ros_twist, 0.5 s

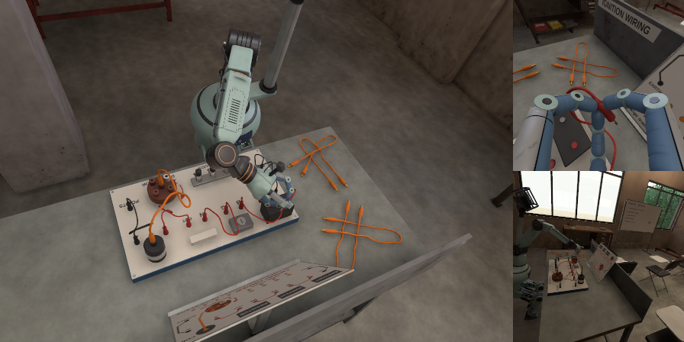R 592 -95 187, 53 66 -52, 60 -73 -32, 8, tips 0 -10 131, 14 7 131, -9 5 130. Base. Camera 1017 -499 1047, -52 33 -79, 42 90 10

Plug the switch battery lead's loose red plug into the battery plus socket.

twist: {linear: {x: -0.044, y: -0.003, z: -0.025}, angular: {x: 0.92, y: 0.55, z: -0.83}}
gripper: {position: 0.000}
thumb: {thumb_x: 0.000, thumb_y: 0.000, thumb_z: 0.000}
index: {index_x: 0.000, index_y: 0.000, index_z: 0.000}
middle: {middle_x: 0.000, middle_y: 0.000, middle_z: 0.000}
cmd_vel: {linear: {x: 0.000, y: 0.000}, angular: {z: 0.000}}
